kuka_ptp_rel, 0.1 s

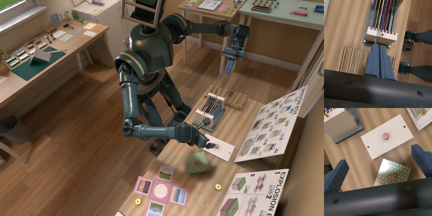R joints 52 47 -24 81 -92 101 -54, 529 -302 193, 14 56 -82, 97 -24 -1, 110. L joints 75 40 -54 100 -80 88 -30, 465 91 261, 1 -56 -83, -100 -2 0, 1. Torso joints 396. Base. Camera 729 -748 1011, -44 46 -77, 81 58 -12

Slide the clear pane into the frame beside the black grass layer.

L: PTP_REL {A1 0.59, A2 -2.61, A3 -1.22, A4 1.28, A5 -1.64, A6 -0.85, A7 3.54}
L: GRIP(0.0)
